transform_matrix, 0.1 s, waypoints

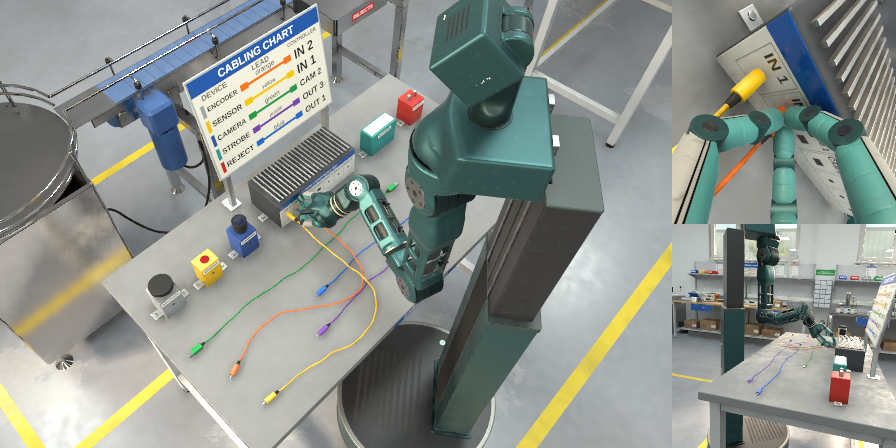R 399 -253 61, 64 -48 -61, -27 -87 40, 4, tips 0 -10 150, 7 4 154, -11 6 151. Base. Camera 168 665 1311, 9 -57 -82, -99 -15 0
matrix: 0.722 -0.269 0.638 0.399 0.094 -0.875 -0.475 -0.253 0.686 0.403 -0.606 0.061; gripper: 0.004; thumb: 0.000 -0.010 0.150; index: 0.007 0.004 0.154; middle: -0.011 0.006 0.151
base: 0.000 0.000 0.000

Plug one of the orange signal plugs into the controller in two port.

matrix: 0.721 -0.269 0.638 0.376 0.094 -0.875 -0.475 -0.235 0.686 0.403 -0.606 0.086; gripper: 0.012; thumb: 0.000 -0.016 0.151; index: 0.013 0.008 0.154; middle: -0.016 0.009 0.152
